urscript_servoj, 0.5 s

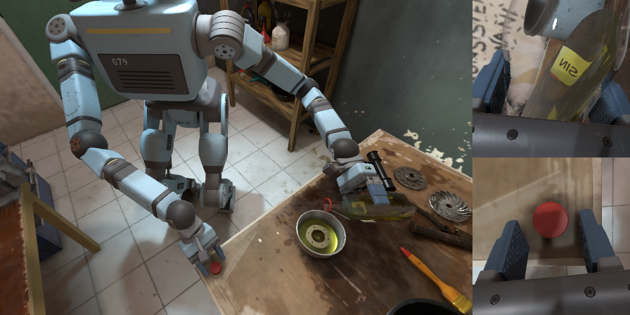R joints 56 -19 -78 48 -140 51 20, 619 308 801, 37 45 -81, 77 -64 0, 52. L joints -29 43 34 108 -140 18 -61, 473 709 943, 96 23 -17, -9 -34 -94, 74. Torso joints 285. Camera 817 453 1485, -65 -15 -74, -15 99 -6
servoj([0.9860, -0.3394, -1.3656, 0.8373, -2.4461, 0.8832, 0.3491]) # right
rq_move(114) # right
servoj([-0.5125, 0.7579, 0.5979, 1.8836, -2.4363, 0.3085, -1.0692]) # left
rq_move(53) # left
set_torso([0.285])

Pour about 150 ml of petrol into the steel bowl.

servoj([1.0506, -0.3050, -1.4001, 0.9421, -2.4115, 0.9150, 0.4116]) # right
servoj([-0.5203, 0.7605, 0.6022, 1.8838, -2.4383, 0.3056, -1.0746]) # left
rq_move(61) # left
